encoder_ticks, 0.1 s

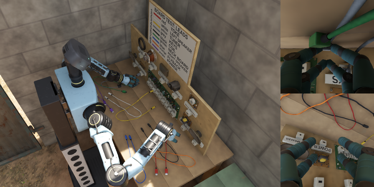R joints 115 104 -113 127 89 -67 -97, 417 -359 199, 41 24 -88, -50 86 0, 40, tips 18 -28 131, 19 28 131, -19 28 131, -19 -28 131. L joints 29 68 -71 114 -16 -35 -1, 513 253 28, 83 -16 -53, 19 98 0, 11, tips 18 13 130, 19 -15 131, -19 -6 132, -19 4 133. Torso joints 708. Base. Camera -48 -882 1318, 31 59 -75, 88 -47 0
3358,3231,765,3493,3066,1287,947,40,18,-28,131,19,28,131,-19,28,131,-19,-28,131,2380,2823,1240,3340,1864,1653,2036,11,18,13,130,19,-15,131,-19,-6,132,-19,4,133,708,0,0,2048

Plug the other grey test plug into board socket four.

3358,3230,765,3492,3066,1287,947,40,18,-28,131,19,28,131,-19,28,131,-19,-28,131,2378,2824,1240,3341,1859,1653,2039,0,18,-9,119,19,20,109,-19,31,104,-19,-34,103,708,0,0,2048
